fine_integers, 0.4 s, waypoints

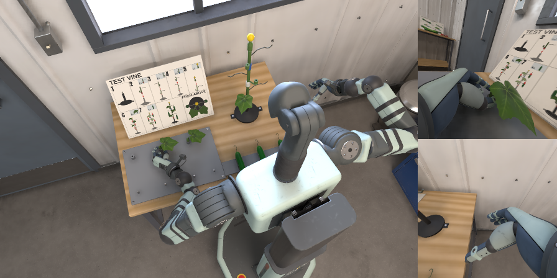R 391 -387 905, 20 62 -76, 82 -53 -22, 81, tips 13 -10 103, 18 89 104, 3 90 105, -11 90 102. L 528 284 758, 90 -29 -33, -36 -92 -17, 7, tips 13 -25 104, 13 -53 105, 5 -36 62, -8 -33 55. Base. Camera -189 280 2091, 44 -14 -89, -43 -90 -7
39105,-38749,90488,-22916,-11306,-6591,8060,1256,-1036,10329,1775,8901,10427,331,8964,10528,-1055,8991,10218,52797,28447,75826,24298,-6141,17714,741,1295,-2486,10417,1277,-5347,10537,507,-3627,6179,-808,-3349,5546,0,0,0

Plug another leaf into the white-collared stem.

39100,-38732,90504,-22916,-11311,-6603,8060,1251,-1032,10330,1776,8896,10428,329,8961,10529,-1056,8988,10219,52785,28454,75824,24299,-6140,17713,96,1252,-2974,10417,1301,-4928,10554,501,-3639,6202,-807,-3333,5538,-6,-8,-2
